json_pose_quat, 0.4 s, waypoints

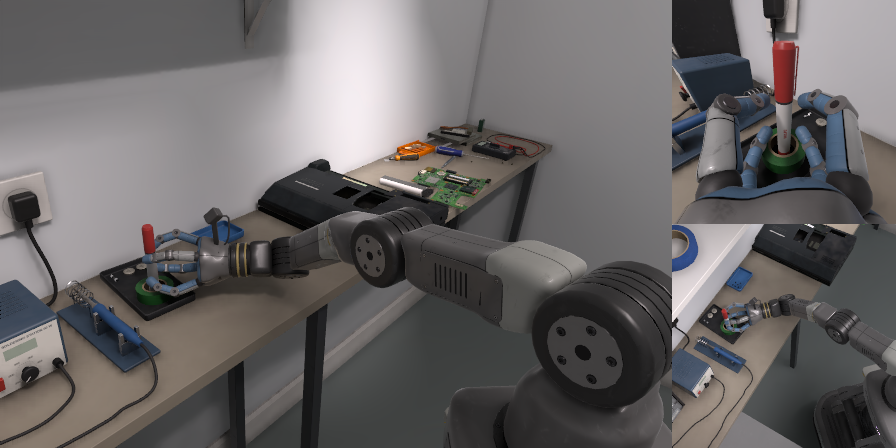R 521 -432 67, 100 -1 -5, -4 -71 -70, 45, tips 0 -29 123, 29 0 123, 0 29 123, -29 0 123. Camera 326 336 545, -13 -88 -46, -99 11 6
{"arm": {"position": [0.521, -0.432, 0.067], "rotation": [0.258, -0.669, 0.278, -0.639], "gripper": 0.045, "thumb": [0.000, -0.029, 0.123], "index": [0.029, 0.000, 0.123], "middle": [0.000, 0.029, 0.123], "ring": [-0.029, 0.000, 0.123]}}

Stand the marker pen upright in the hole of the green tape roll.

{"arm": {"position": [0.512, -0.432, 0.068], "rotation": [0.259, -0.669, 0.281, -0.637], "gripper": 0.046, "thumb": [0.000, -0.030, 0.123], "ring": [-0.030, 0.000, 0.123]}}
